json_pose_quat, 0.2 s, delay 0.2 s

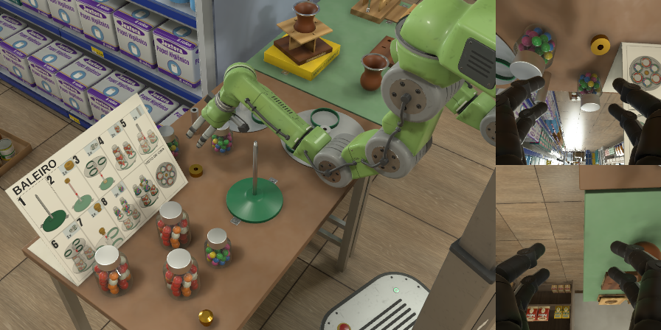R 399 -253 123, 13 -42 -90, 95 30 0, 78, tips 18 -47 146, 18 47 147, -18 47 147, -18 -47 147. L 610 338 148, 45 16 -88, -34 94 -1, 81, tips 18 49 147, 18 -48 146, -18 -48 146, -18 48 146. Base. Camera -352 900 1197, 55 -40 -73, -59 -81 0
{"right": {"position": [0.399, -0.253, 0.123], "rotation": [0.182, 0.575, 0.786, -0.135], "gripper": 0.078, "thumb": [0.018, -0.047, 0.146], "index": [0.018, 0.047, 0.147], "middle": [-0.018, 0.047, 0.147], "ring": [-0.018, -0.047, 0.147]}, "left": {"position": [0.610, 0.338, 0.148], "rotation": [0.241, -0.168, 0.955, 0.039], "gripper": 0.081, "thumb": [0.018, 0.049, 0.147], "index": [0.018, -0.048, 0.146], "middle": [-0.018, -0.048, 0.146], "ring": [-0.018, 0.048, 0.146]}, "base": [0.000, 0.000, 0.000]}

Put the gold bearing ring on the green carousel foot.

{"right": {"position": [0.400, -0.253, 0.123]}, "left": {"position": [0.610, 0.381, 0.103], "rotation": [0.285, -0.437, 0.840, 0.150], "index": [0.018, -0.049, 0.146], "middle": [-0.018, -0.049, 0.146], "ring": [-0.018, 0.049, 0.146]}}
